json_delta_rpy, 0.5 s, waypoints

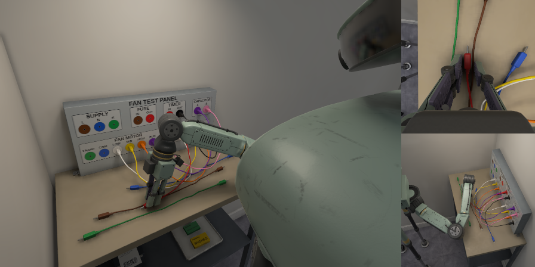R 612 117 30, -4 29 -96, 99 13 0, 22. Base. Camera 122 272 529, 74 -49 -46, -52 -85 7

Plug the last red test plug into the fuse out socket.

{"arm": {"position": {"x": 0.0, "y": 0.0, "z": -5.0}, "rotation": {"roll": 0.0, "pitch": -0.1, "yaw": -0.1}, "grip": 0.00}}
